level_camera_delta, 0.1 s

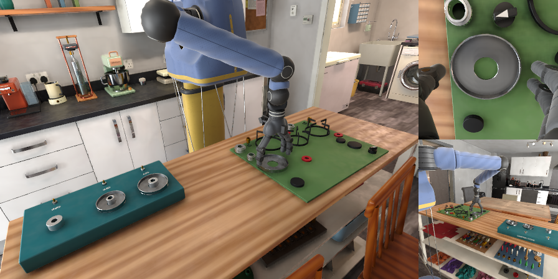R 235 534 832, -1 100 0, 84 1 54, 132, tips 0 -78 176, 15 76 178, -15 77 178. Base. Camera 584, -3 47 88, 100 7 0

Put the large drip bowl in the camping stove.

R500502498500500500501t500500500i500500500m500500500 B500500500
